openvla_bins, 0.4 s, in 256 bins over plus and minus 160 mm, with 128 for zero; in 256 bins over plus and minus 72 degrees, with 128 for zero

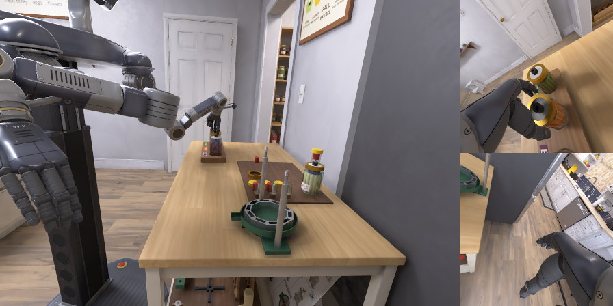R -289 86 353, -5 96 28, 87 18 -46, 96, tips 15 -12 123, 21 106 124, 4 106 125, -13 107 122, -28 104 102. L -91 -136 1371, -5 96 29, 33 29 -90, 83, tips 15 2 124, 24 -96 125, 6 -96 125, -10 -40 66, -22 -39 59. Base. Camera 406, 5 -96 -28

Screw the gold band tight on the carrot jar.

128 128 128 128 128 128 255 128 128 128 128 128 128 128 128 128 128 128 128 128 128 128 129 128 128 128 128 127 174 128 118 128 128 138 128 128 137 128 128 128 128 128 128 128 128 128 128
